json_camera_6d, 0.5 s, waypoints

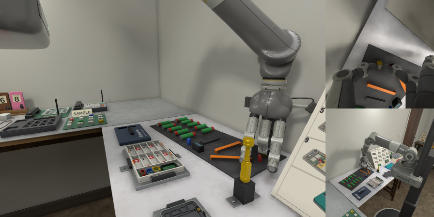R 300 121 507, 0 98 20, -61 16 -78, 7, tips 0 -16 158, 30 121 160, 0 14 161, -30 121 160. Camera 270, -3 -97 -24
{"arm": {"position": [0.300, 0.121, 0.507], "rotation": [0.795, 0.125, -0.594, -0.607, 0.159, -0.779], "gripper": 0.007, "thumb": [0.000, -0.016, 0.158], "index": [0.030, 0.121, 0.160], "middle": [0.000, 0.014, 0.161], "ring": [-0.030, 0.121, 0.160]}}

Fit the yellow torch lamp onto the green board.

{"arm": {"position": [0.300, 0.114, 0.505], "rotation": [0.795, 0.125, -0.594, -0.607, 0.158, -0.779], "gripper": 0.000, "thumb": [0.000, -0.013, 0.156], "index": [0.030, 0.111, 0.168], "middle": [0.000, 0.009, 0.158], "ring": [-0.030, 0.111, 0.168]}}
